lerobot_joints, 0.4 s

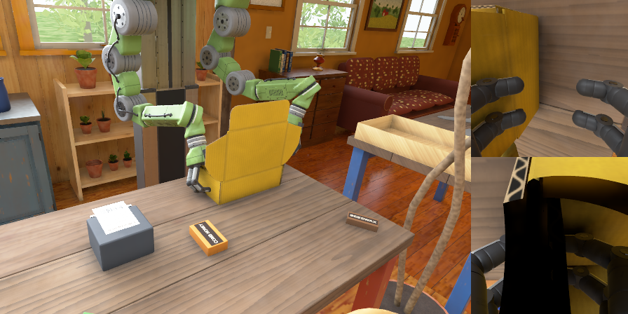R joints -16 -31 31 104 146 88 81, 457 -126 12, 52 0 -85, 1 100 1, 4, tips 20 -12 130, 18 8 130, -18 9 129, -18 -12 130. L joints 12 -30 80 53 76 -137 -45, 442 175 78, -1 -40 -92, 2 92 -40, 48, tips 18 32 130, 18 -32 130, -18 -32 131, -18 32 130. Torso joints 694. Base. Camera 1185 -612 538, -71 57 -41, 60 80 7
{"right_j1.pos": -16.1, "right_j2.pos": -30.6, "right_j3.pos": 31.0, "right_j4.pos": 103.5, "right_j5.pos": 145.7, "right_j6.pos": 87.5, "right_j7.pos": 81.4, "right_grip.pos": 3, "right_thumb_x.pos": 19.6, "right_thumb_y.pos": -11.8, "right_thumb_z.pos": 130.0, "right_index_x.pos": 18.4, "right_index_y.pos": 8.5, "right_index_z.pos": 129.9, "right_middle_x.pos": -18.4, "right_middle_y.pos": 8.6, "right_middle_z.pos": 129.5, "right_ring_x.pos": -18.4, "right_ring_y.pos": -12.1, "right_ring_z.pos": 129.9, "left_j1.pos": 11.9, "left_j2.pos": -29.9, "left_j3.pos": 79.8, "left_j4.pos": 53.3, "left_j5.pos": 75.7, "left_j6.pos": -136.9, "left_j7.pos": -44.9, "left_grip.pos": 38, "left_thumb_x.pos": 18.0, "left_thumb_y.pos": 32.1, "left_thumb_z.pos": 130.3, "left_index_x.pos": 18.4, "left_index_y.pos": -31.6, "left_index_z.pos": 130.5, "left_middle_x.pos": -18.4, "left_middle_y.pos": -31.6, "left_middle_z.pos": 130.5, "left_ring_x.pos": -18.4, "left_ring_y.pos": 32.0, "left_ring_z.pos": 130.3, "t1.pos": 693.8, "forward.pos": 0.0, "left.pos": 0.0, "turn_left.pos": 0.0}

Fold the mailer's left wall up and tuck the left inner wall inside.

{"right_j1.pos": -17.0, "right_j2.pos": -31.3, "right_j3.pos": 27.9, "right_j4.pos": 103.8, "right_j5.pos": 146.3, "right_j6.pos": 79.6, "right_j7.pos": 87.0, "right_grip.pos": 0, "right_thumb_x.pos": 18.7, "right_thumb_y.pos": 6.0, "right_thumb_z.pos": 116.8, "right_index_x.pos": 18.4, "right_index_y.pos": -17.2, "right_index_z.pos": 108.6, "right_middle_x.pos": -18.4, "right_middle_y.pos": -17.0, "right_middle_z.pos": 107.5, "right_ring_x.pos": -18.4, "right_ring_y.pos": 15.2, "right_ring_z.pos": 108.7, "left_j1.pos": 3.6, "left_j2.pos": -31.5, "left_j3.pos": 79.5, "left_j4.pos": 55.5, "left_j5.pos": 72.5, "left_j6.pos": -131.5, "left_j7.pos": -40.8, "left_grip.pos": 38, "left_thumb_x.pos": 18.0, "left_thumb_y.pos": 32.0, "left_thumb_z.pos": 130.3, "left_index_x.pos": 18.4, "left_index_y.pos": -32.2, "left_index_z.pos": 130.4, "left_middle_x.pos": -18.4, "left_middle_y.pos": -31.8, "left_middle_z.pos": 130.6, "left_ring_x.pos": -18.4, "left_ring_y.pos": 32.1, "left_ring_z.pos": 130.2, "t1.pos": 692.9, "forward.pos": -0.1, "left.pos": 0.1, "turn_left.pos": 0.0}
